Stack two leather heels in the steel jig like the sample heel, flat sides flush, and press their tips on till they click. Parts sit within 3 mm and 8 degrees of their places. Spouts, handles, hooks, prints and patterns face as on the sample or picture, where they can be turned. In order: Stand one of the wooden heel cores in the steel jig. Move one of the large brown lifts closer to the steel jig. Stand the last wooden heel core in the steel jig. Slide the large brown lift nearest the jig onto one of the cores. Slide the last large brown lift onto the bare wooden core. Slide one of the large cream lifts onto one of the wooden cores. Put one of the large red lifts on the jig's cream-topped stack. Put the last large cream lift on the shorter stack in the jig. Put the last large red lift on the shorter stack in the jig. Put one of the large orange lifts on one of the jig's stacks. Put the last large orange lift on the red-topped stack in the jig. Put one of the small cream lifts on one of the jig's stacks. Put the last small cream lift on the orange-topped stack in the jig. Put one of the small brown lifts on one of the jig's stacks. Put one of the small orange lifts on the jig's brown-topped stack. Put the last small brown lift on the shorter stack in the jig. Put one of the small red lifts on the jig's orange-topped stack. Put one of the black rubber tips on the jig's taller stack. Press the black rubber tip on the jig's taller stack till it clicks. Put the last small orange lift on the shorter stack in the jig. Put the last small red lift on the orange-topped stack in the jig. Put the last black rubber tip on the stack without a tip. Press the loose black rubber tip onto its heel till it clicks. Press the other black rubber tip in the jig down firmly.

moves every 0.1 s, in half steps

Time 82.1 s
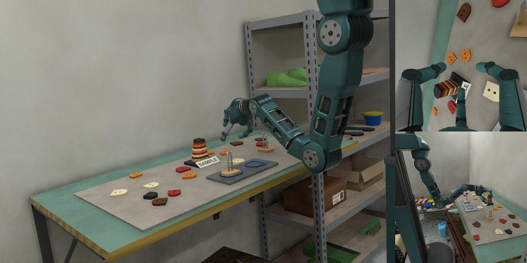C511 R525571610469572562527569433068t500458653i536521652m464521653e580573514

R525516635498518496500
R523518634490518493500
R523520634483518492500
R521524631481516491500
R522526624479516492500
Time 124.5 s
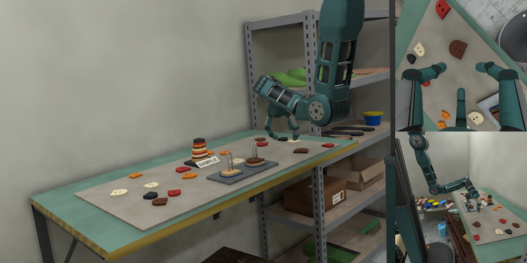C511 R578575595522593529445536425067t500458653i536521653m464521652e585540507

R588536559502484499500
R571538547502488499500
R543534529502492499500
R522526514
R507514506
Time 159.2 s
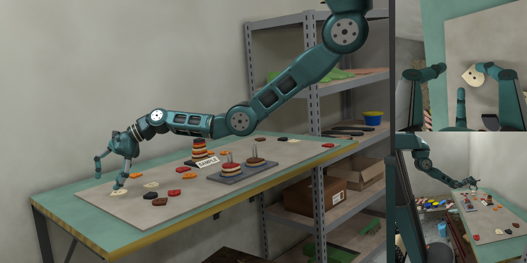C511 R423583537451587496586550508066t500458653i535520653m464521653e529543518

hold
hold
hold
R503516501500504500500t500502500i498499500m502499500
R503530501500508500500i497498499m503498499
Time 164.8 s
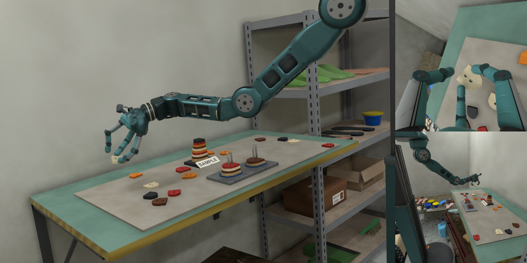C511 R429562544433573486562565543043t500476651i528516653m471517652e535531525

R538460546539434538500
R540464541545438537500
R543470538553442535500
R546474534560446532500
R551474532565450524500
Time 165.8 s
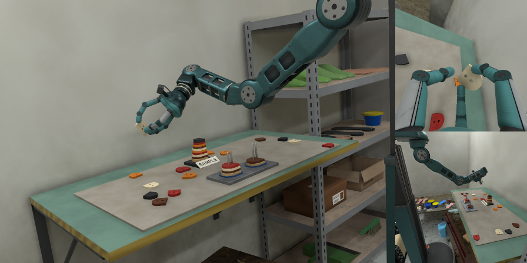C511 R454548562417556494476475594043t500476651i528516653m471517652e543528540

R555490515579490524500
R557490514581496519500
R563490514583502509500
R567490514584508497500
R571490512581514486500
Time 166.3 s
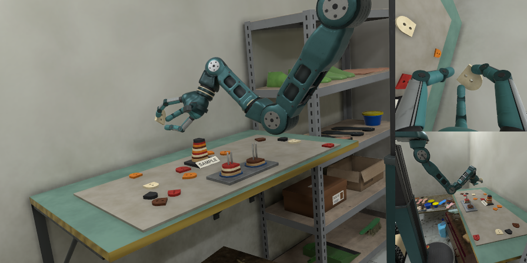C511 R471546567413540530479416550043t500476651i528516653m471517652e556546526

R573492511578518478500
R577494510571522468500
R581494510567526459500
R582496507566528455500
R581500505565528454500
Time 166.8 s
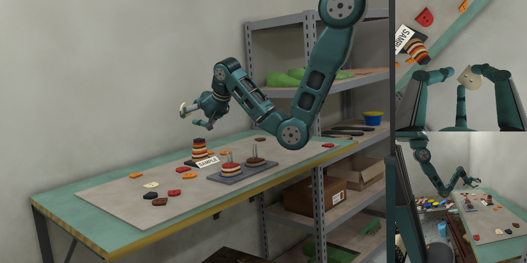C511 R493544571436533570453412499043t500476651i528516653m471517652e563555510

R583504505561528451500
R585508504558528448500
R584510502550526440500
R581512501541524434500
R580516502531522427500
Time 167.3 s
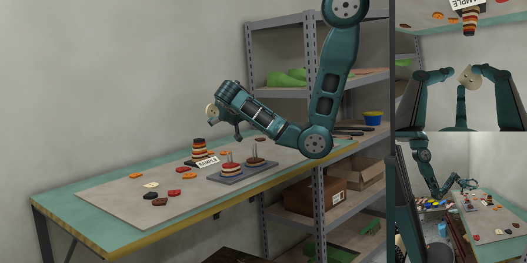C511 R517546572469522593413455482043t500476651i528516653m471517652e573559500

R577520501522516422500
R568520500503510422500
R557518501482504420500
R545516502466498423500
R536514502455494428500
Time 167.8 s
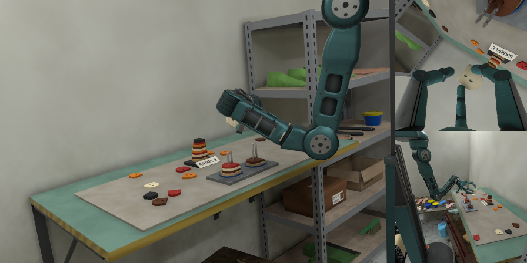C511 R533552572494545589404522483043t500476651i528516653m471517652e576560499

R531518501448492431500
R531522501446488432500
R532530503441486436500
R529536502439486442500
R521536502442488454500
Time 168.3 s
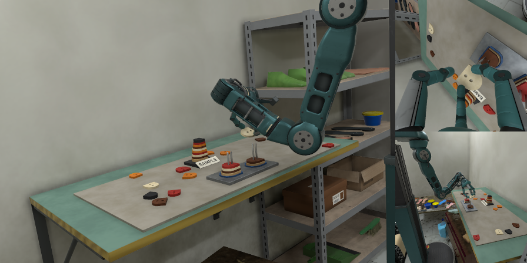C511 R542560572522580556431553452043t500476651i528516653m471517652e569558505

R512534503451492465500
R505526502465494476500
R501516502478498486500
R500508500488500492500
hold
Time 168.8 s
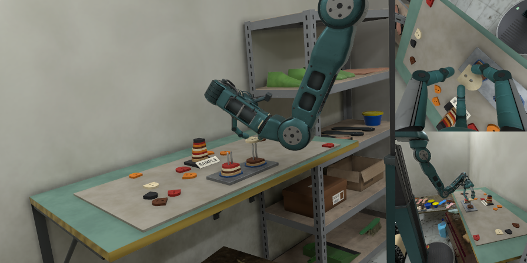C511 R543566572535586536441550437043t500476651i528516653m471517652e564555510

hold
hold
hold
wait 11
R502502499497504508500
R502506499492508512500
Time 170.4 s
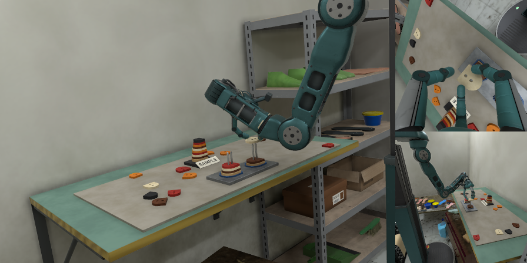C511 R543566571533587535439549437043t500476651i528516653m471517652e564555510

R502508499493506510500
R500512500
R500516500
R500518500
R500524500
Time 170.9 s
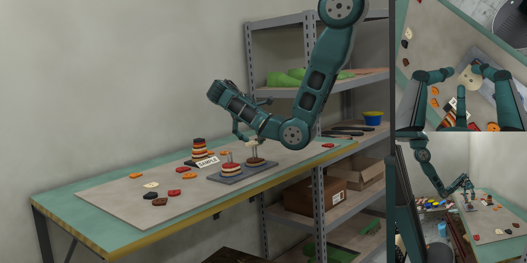C511 R543569571530590532436544437043t500476651i528516653m471517652e565555511

R500532500
R500538500
R500538500
R500536500
R500534500
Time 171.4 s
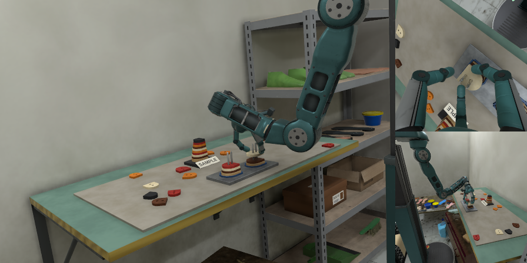C511 R543579571531590532436544437043t500476651i528516653m471517652e567557509

R500524500
R500512500
R500504500
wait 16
R500500500
Rt500496500i496498498m505497498
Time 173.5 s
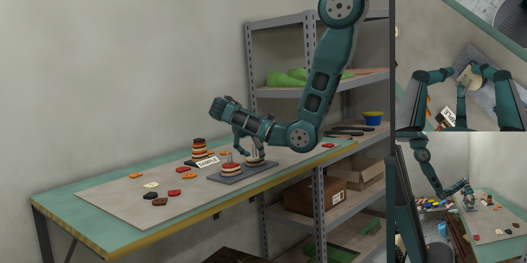C511 R543582571530590532436544437043t500476651i528516653m471517653e568557509

R500498500t500490501i502501499m499500499
R500494500t500487502i506503500m496502500
R502478499505500502500t500490501i506503500m495503500
R499456498510502507500t500494501
R495430498524502520500
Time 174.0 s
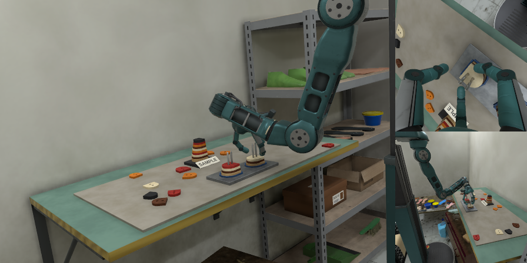C511 R543577571529589535435545439059t500462652i533519652m467519652e568557508

R487412499539504533500
R472420501548506549500
R452442506545508561500
R430464514533508569500
R412482519516506570500
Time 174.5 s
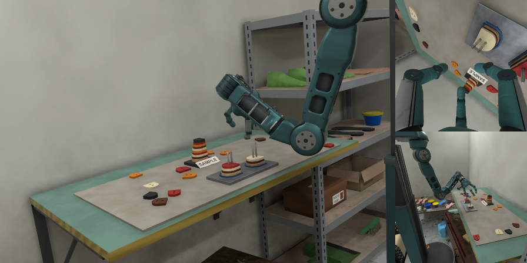C511 R532559573492576565414527458061t500461653i534519652m466519652e570558505

R399498523501504565500
R391510525490506561500
R386524524484508553500
R383534523479510547500
R383544523473514534500
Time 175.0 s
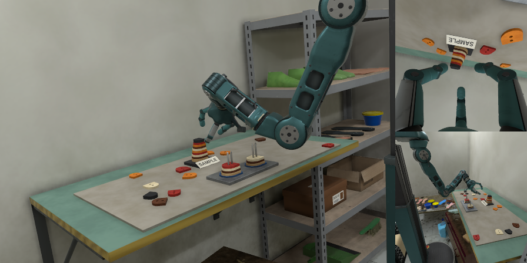C511 R502563579459568561409477465061t500461653i534520652m466519652e560553511

R388552524469518518500
R404554521470518502500
R422552517473516493500
R442548513475512487500
R460544509479510483500
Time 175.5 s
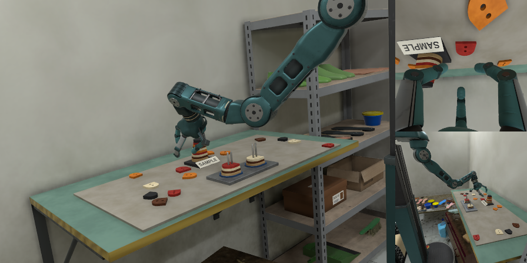C511 R479577584466580549406468487061t500461653i534520652m466519652e539536523

R478536505485506485500
R489526500491502491500
R497516499496500495500
hold
hold
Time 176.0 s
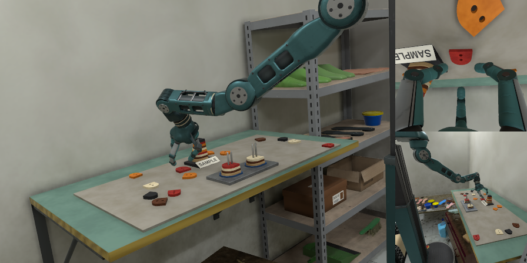C511 R476583585474586544404475492061t500461653i534520652m466519652e532526527

hold
hold
hold
R503514501499494498500t500501500
R503528501497490499500t500504499i495497499m505497499
R502530499t500503500i498499500m502499500
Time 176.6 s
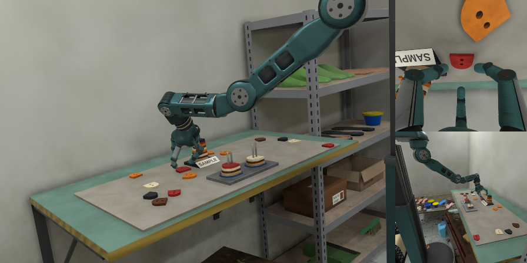C511 R476587585473587541404475488057t500463652i532518652m468518652e532527527

R500520500t500502500m502499500
R500512500t500505499i495497499m505497499
R498506501t500501500i499499500m501499500
Rt500504499i495497499m505497499
R500500500t500498501i502501501m498501501
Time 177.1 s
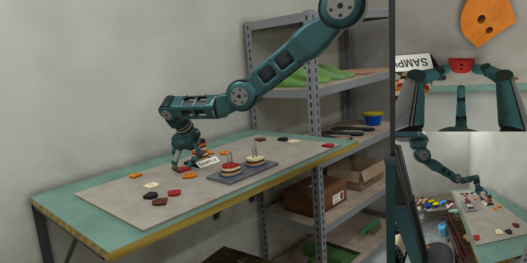C511 R476589585472587541404475488049t500467652i528516651m472516652e532527527

hold
hold
R500502500t500503500i498499500m502499500
R500504500t500509500i492496500m508496500
Rt500502500i498499500m502499500
Rt500505498i493496498m506497498
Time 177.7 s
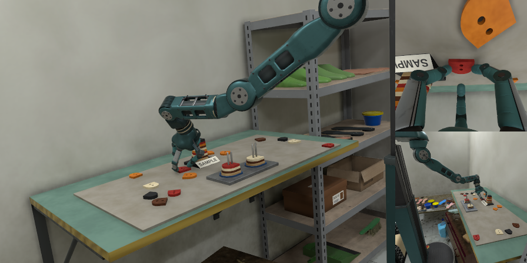C511 R476589584472587541404475488045t500469653i528516653m474515652e532527527

Rt500507497i490494497m507496497
Ri491495497
Rt500506499
Rm502499500
hold
R500500500
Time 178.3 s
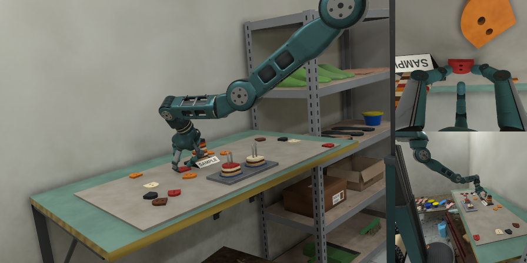C511 R476589584473587541404475488038t500471652i527516652m481511650e532526527

R502486499500498500500
R506470499500494500500
R523460497500482500500
R540458491500472500500
R558458487501460502500
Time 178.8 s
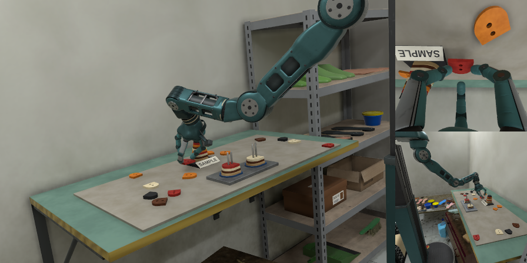C511 R481581583466587536407475473038t500471653i527515652m481511650e539535525

R570458486501448502500
R582460483500440500500
R590462480502434499500
R593464478502430499500
R596466479500428500500
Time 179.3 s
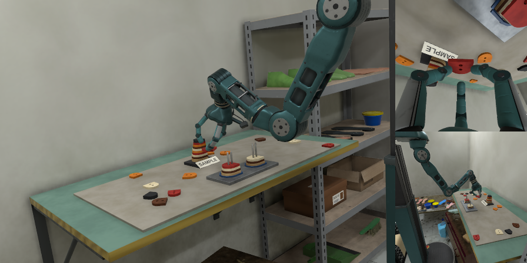C511 R504571577451587512437475426038t500471653i527515652m481511650e560551520

R594470480500426500500
R595474482500428500500
R593478483502428499500
R592482481501428497500
R587488479499432498500
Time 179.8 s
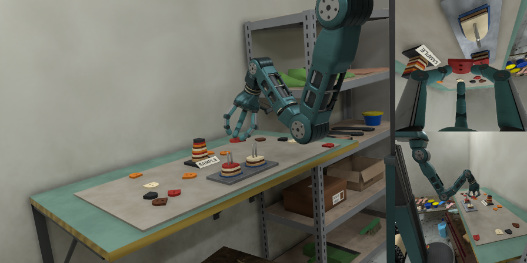C511 R529564571454587480495476403038t500471653i527515652m481511650e576555522

R575494482500440500500
R555500486500454500500
R533508492500472500500
R516510497500486500500
R505506498
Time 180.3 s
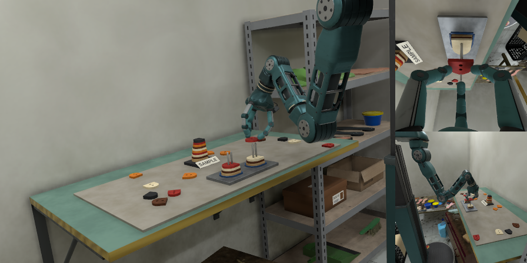C511 R540565568462587468524476406038t500471653i527515652m481511650e582556524

hold
hold
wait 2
R502504499
R504506498503500501500
R504510498
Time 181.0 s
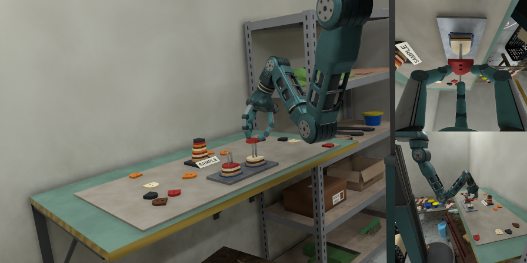C511 R540566568462587468524476406038t500471653i527515652m481511650e583556523

R502512499
R500514500
R500518500
R500530500
R500542500
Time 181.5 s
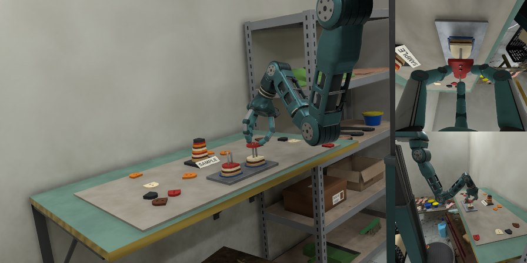C511 R540571568462587469524477406038t500471653i527515652m481511650e584557520

R500546500
R502544499
R500530500
R500514500
R500504500
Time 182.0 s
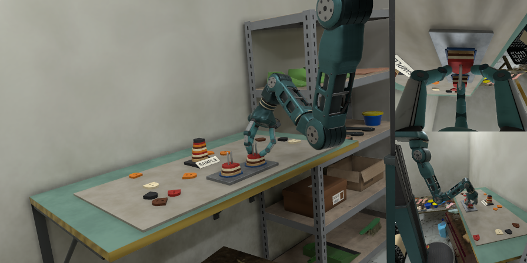C511 R540580568462587469524477406038t500471653i527515652m481511650e585559515

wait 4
R500500500t500505498i494496498m499501500
Rt500499499i499499499m493504501
R500498500t500493500i505503500m487507502
R500492500t500491500i507504500m487508502
R500478500i507504501
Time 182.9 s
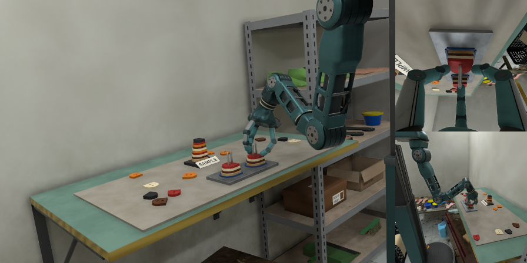C511 R540579568462587469524477406052t500465652i530517652m471517652e585559515

R499460503502500499500
R488434518505500498500
R476420539510502493500
R456434568519502489500
R440462592527504486500
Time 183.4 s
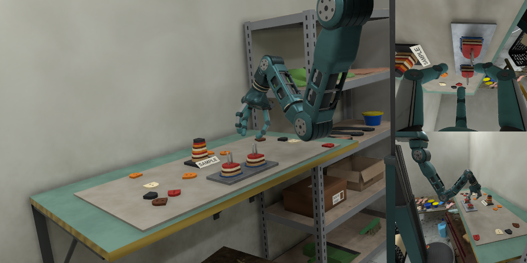C511 R536564576465591477522484404060t500461652i533519653m467519652e578553528

R435486604533504485500
R433500604535506485500
R435510604535506485500
R435516604535506485500
R436524603533504485500
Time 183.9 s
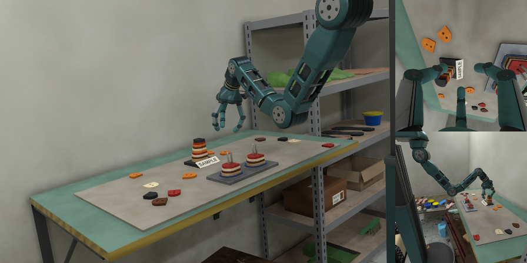C511 R518564604479598506517509402060t500461652i533519653m467519652e564544537

R438530602533504485500
R439538599534506487500
R442542591532506488500
R454544573526504490500
R467542554519502494500
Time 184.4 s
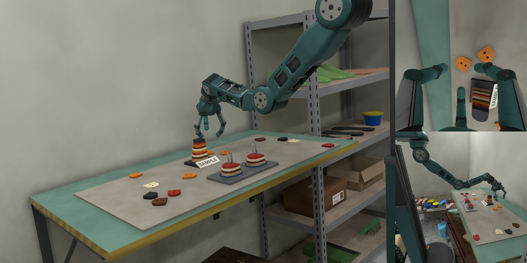C511 R504573630492595531516532407060t500461652i533519653m467519652e552532544

R482536532512500497500
R491526515506500499500
R498514505
R500506500502500499500
R502502499
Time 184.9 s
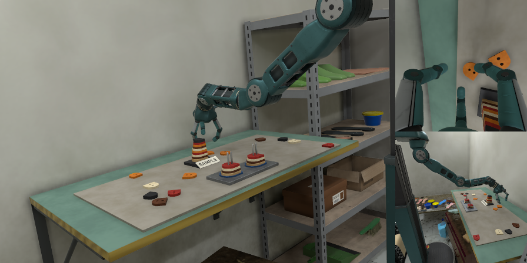C511 R501578634493593536516537409060t500461652i533519653m467519652e549528546

hold
hold
R501510502e500508500
R500522500e500522500
R500528500e500530500
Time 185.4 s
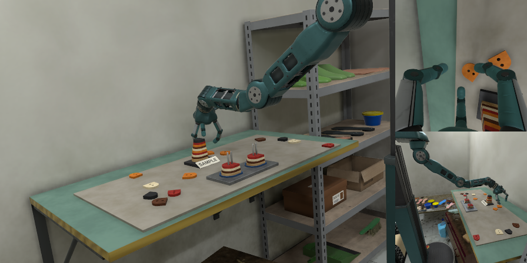C511 R501581634494593537517537409060t500461652i533519653m467519652e549530546

R500522500e500522500
hold
R500500500
hold
hold
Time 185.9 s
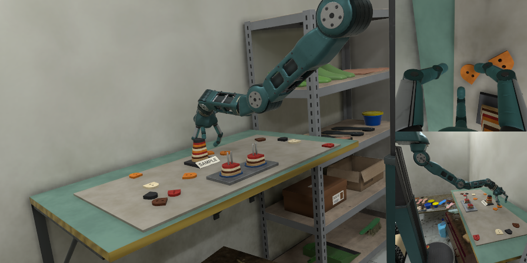C511 R501584634494593537516537409060t500461652i533519653m467519652e549533546

hold
R499516498500498500500t500503500i497498500m503499500
R501528497500494500500t500503499i495497498m504498499
R501530497t500502500i498499500m501499500
R500522500t500502500i498499500m502499500
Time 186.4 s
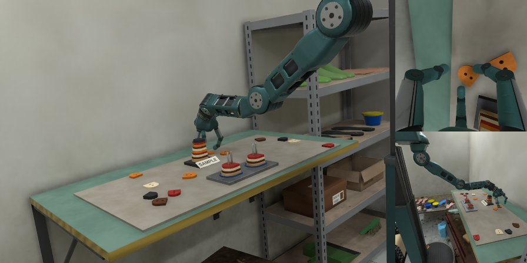C511 R501588634493593536519537409054t500464652i530517652m469518652e550534546

R498512501t500505499i494497499m505497499
R500506500t500501500i499499500m501499500
Ri502501500m499501500
Rt500498501m497501501
hold
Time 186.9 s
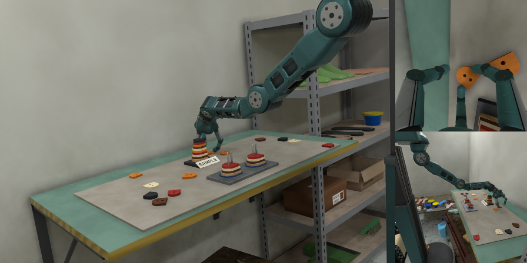C511 R501590634493593537519537409052t500465652i530517652m470517652e550533546

hold
R500502500t500502500i498499500m502499500
R500504500t500508500i493496500m507496500
Rt500511500i490494500m510494500
Rt500501500i499500500m501499500
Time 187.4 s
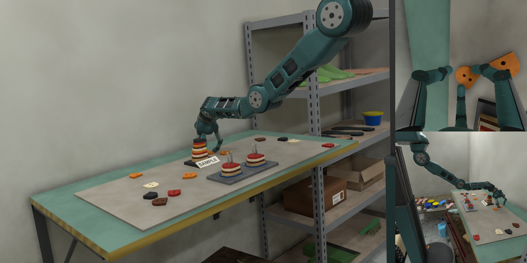C511 R501590634493593537519537409043t500473653i527516653m473516653e550533546

Rt500503498i493496497m507496497
Rt500505498i491495497m509495497
hold
hold
hold
R500502500
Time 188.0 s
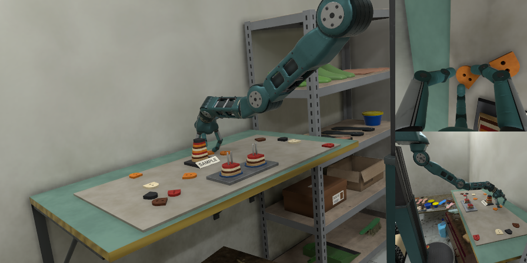C511 R501590634493593537519537409039t500478650i527515653m474515653e550533546

R500500500
hold
R500498500m510495497
hold
hold
hold
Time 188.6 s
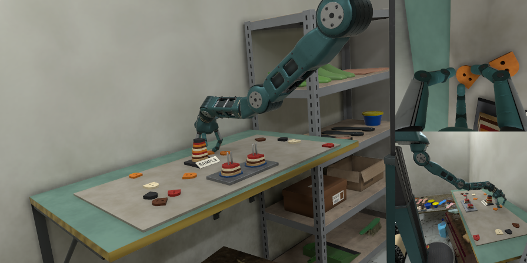C511 R501590634493593537519537409038t500478650i527515653m474515653e550533546

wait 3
R500498500
R500488500e502490499
R500472500e502474499
R500456500e502462499
R502446499e502462499
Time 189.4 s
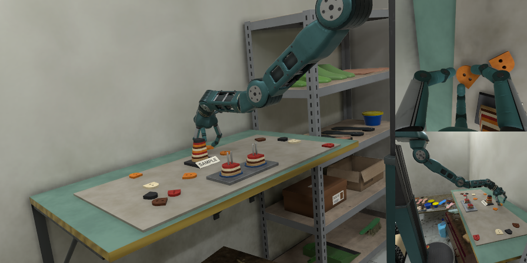C511 R501583634493593537519537409038t500478650i527515653m474515653e550529546

R502452499e502462499
R500460500e502460499
R500462500e500460500
R498460501e500460500
R500462500e500462500
